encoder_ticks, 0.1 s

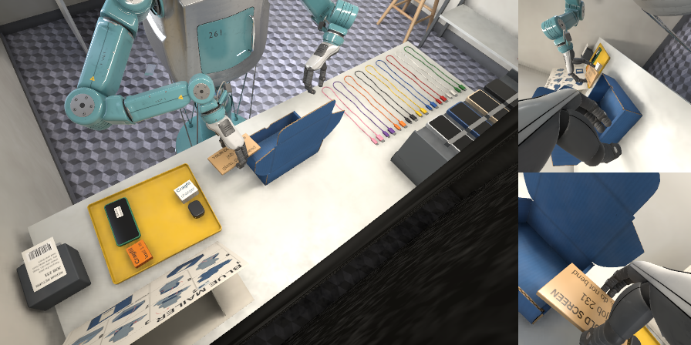R joints 57 50 -64 131 31 -84 64, 454 -172 109, 0 0 -100, 99 13 0, 66, tips 15 3 124, 21 84 125, 4 85 125. L joints 20 40 -8 137 68 -87 -41, 393 189 152, 31 1 -95, -13 99 -3, 30, tips 15 -24 124, 21 -69 125, 4 -70 125. Torso joints 265. Base. Camera 892 -429 890, -38 32 -87, 56 83 6
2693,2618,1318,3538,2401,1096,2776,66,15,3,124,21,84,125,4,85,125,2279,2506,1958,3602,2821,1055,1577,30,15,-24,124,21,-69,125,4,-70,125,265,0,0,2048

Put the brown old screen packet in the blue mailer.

2714,2450,1287,3484,2335,965,2847,51,16,25,123,21,72,124,4,78,124,2278,2506,1959,3602,2822,1056,1576,30,15,-24,124,21,-69,125,4,-69,125,265,0,0,2048
